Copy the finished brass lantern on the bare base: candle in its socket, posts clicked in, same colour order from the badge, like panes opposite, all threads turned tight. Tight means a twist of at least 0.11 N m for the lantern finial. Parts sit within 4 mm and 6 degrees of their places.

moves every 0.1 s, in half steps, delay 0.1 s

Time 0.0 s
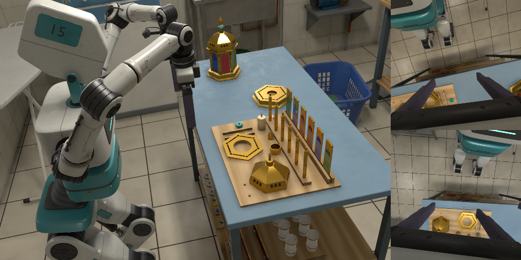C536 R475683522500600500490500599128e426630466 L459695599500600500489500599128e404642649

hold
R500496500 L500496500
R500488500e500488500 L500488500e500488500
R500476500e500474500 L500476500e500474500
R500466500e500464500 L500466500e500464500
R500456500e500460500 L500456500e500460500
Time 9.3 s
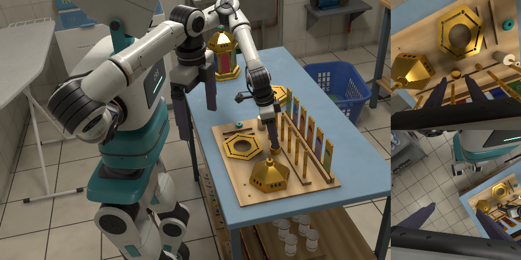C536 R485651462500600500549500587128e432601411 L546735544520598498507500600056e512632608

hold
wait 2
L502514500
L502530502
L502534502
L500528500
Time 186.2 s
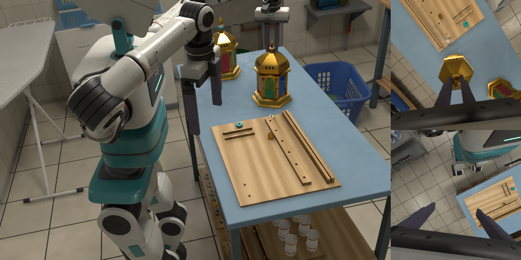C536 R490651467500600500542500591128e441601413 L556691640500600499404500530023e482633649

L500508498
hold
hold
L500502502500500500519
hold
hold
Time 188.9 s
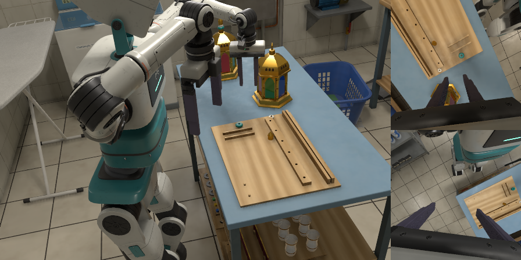C536 R490651467500600500542500591128e441601413 L527709603501600500401501515045e473638656

L457576443498494502500e522514489
L465582453498492500500e526518485
L475584469498492500500e522520489
L486580482498494500500e520522490
L494560492
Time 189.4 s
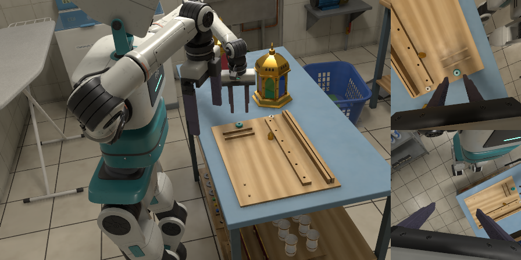C536 R490651467500600500542500591128e441601413 L517731590500600500400500509045e479642652

L498536498
L500516500
L500504500
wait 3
L500506500
L500516502500498500500
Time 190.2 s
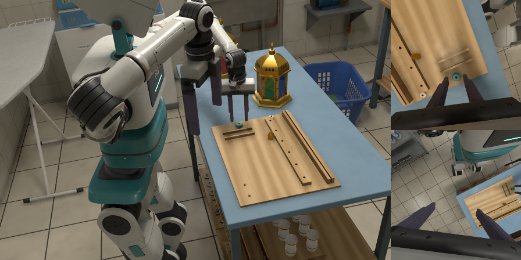C536 R490651467500600500542500591128e441601413 L516739589500600500400500508045e482645651

L500526502
L500532500
L498526500
L500516500
L500508500
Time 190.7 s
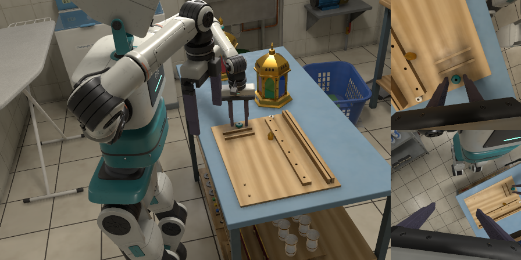C536 R490651467500600500542500591128e441601413 L516745590500600500400500507045e483647650

hold
hold
L500500500500500500460
L500500500500500500460
L500500500500500500460
L500500500500500500463
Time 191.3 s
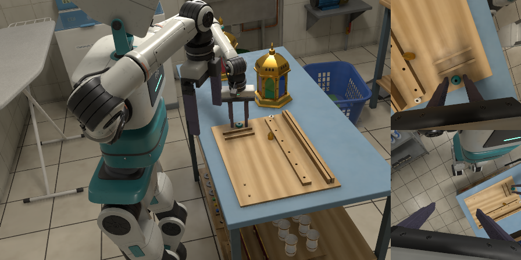C536 R490651467500600500542500591128e441601413 L516746590500600500400500507037e483648650

hold
hold
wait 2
L500488500
L500472500
L502448504
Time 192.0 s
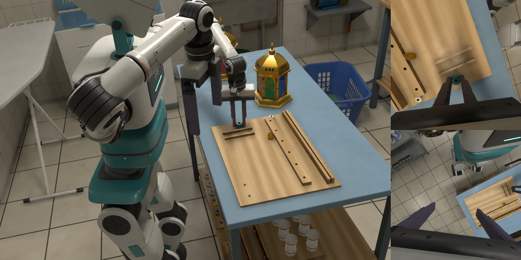C536 R490651467500600500542500591128e441601413 L516744590500600500400500507027e483647650

L508428510
L516416520e474470517
L525412531e474468513
L533418543
L539426553
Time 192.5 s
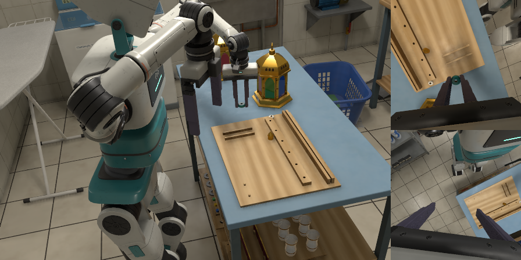C536 R490651467500600500542500591128e441601413 L521723595500600499400500507027e477641654

L545430557
L547432559
L547432561
L545432561
L545434559
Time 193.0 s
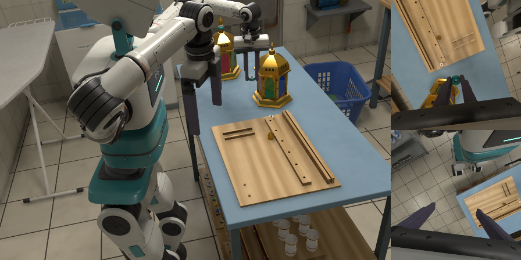C536 R490651467500600500542500591128e441601413 L533703611500600499400500507027e472638656

L547434557
L547432559
L545432559e518470482
L545432561
L547436561502500498500
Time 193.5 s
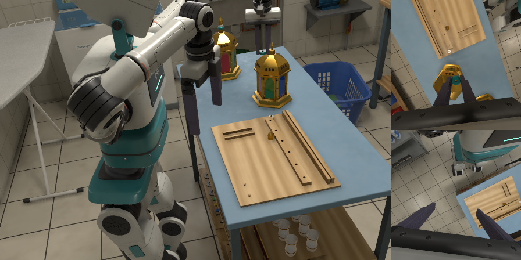C536 R490651467500600500542500591128e441601413 L546684628499600499400499507027e476632653

L545458557
L539482551
L525504531
L510520512
L502516502
